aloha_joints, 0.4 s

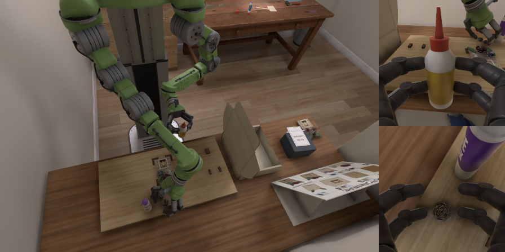R joints -27 42 21 28 109 107 -36, 676 -58 36, 31 -52 -80, -86 -50 0, 40, tips 18 -28 131, 18 28 131, -18 28 130, -18 -28 130. L joints -64 -54 23 120 78 80 -26, 378 109 95, 98 6 -17, 6 -100 0, 31, tips 19 21 131, 18 -26 130, -18 -25 131, -18 22 131. Torso joints 676. Base. Camera 879 -49 899, -53 20 -82, 28 96 6
[-1.120, -0.937, 0.402, 2.092, 1.356, 1.395, -0.454, 0.25, 0.019, 0.021, 0.131, 0.018, -0.026, 0.130, -0.018, -0.025, 0.131, -0.018, 0.022, 0.131, -0.480, 0.732, 0.361, 0.483, 1.896, 1.874, -0.636, 0.32, 0.018, -0.028, 0.131, 0.018, 0.028, 0.131, -0.018, 0.028, 0.130, -0.018, -0.028, 0.130, 0.676, 0.000, 0.000, 0.000]

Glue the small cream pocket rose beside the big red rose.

[-1.119, -0.936, 0.402, 2.092, 1.357, 1.394, -0.455, 0.13, 0.018, 0.010, 0.126, 0.020, -0.013, 0.125, -0.016, -0.014, 0.127, -0.016, 0.014, 0.129, -0.479, 0.731, 0.361, 0.484, 1.897, 1.872, -0.635, 0.21, 0.018, -0.023, 0.131, 0.018, 0.024, 0.131, -0.018, 0.024, 0.130, -0.018, -0.024, 0.130, 0.676, 0.000, 0.000, 0.000]
